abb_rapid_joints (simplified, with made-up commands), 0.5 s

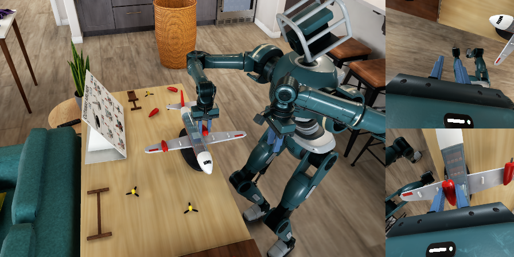R joints 87 40 -82 109 -90 96 -2, 423 -139 186, -1 1 -100, 95 -32 -1, 26. L joints 135 49 -108 103 -59 100 -143, 403 229 377, 1 0 -100, -26 -96 0, 29. Torso joints 375. Base. Camera 1025 737 1069, -41 -66 -64, -85 52 1
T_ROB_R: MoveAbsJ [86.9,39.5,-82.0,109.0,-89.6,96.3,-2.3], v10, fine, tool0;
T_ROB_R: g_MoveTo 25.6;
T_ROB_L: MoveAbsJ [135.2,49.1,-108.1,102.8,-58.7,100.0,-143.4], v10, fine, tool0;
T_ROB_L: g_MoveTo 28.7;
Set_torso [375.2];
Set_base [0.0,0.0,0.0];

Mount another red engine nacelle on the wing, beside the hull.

T_ROB_R: MoveAbsJ [87.0,39.5,-81.9,108.8,-89.3,96.5,-2.3], v80, fine, tool0;
T_ROB_R: g_MoveTo 14.7;
T_ROB_L: MoveAbsJ [135.4,49.1,-108.0,103.1,-58.6,100.0,-143.1], v60, fine, tool0;
Set_base [-19.9,-13.9,-1.7];
